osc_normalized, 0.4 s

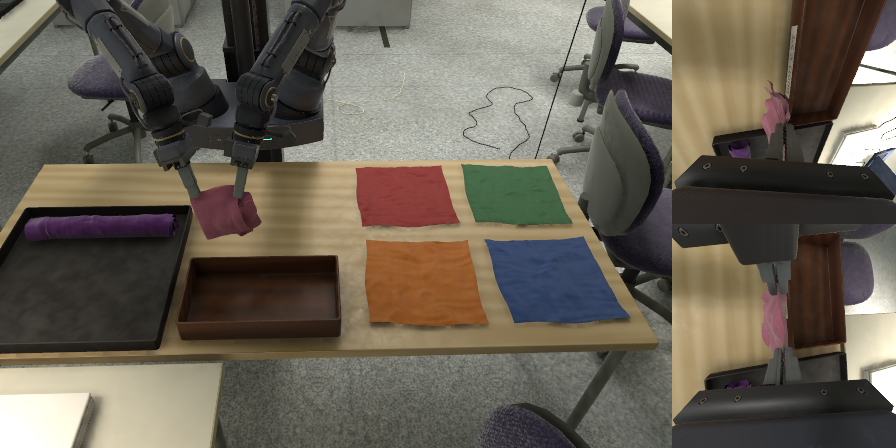R 576 -67 196, 33 28 -90, 94 0 34, 4. L 576 32 195, 33 -24 -91, 94 -1 34, 3. Base. Camera 1498 206 927, -74 3 -67, 4 100 1

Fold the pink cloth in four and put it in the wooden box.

[0.000, 0.007, 0.000, 0.000, 0.000, 0.000, 0.89, 0.000, 0.007, -0.001, 0.000, 0.000, 0.000, 0.96, -0.004, 0.009, 0.000]
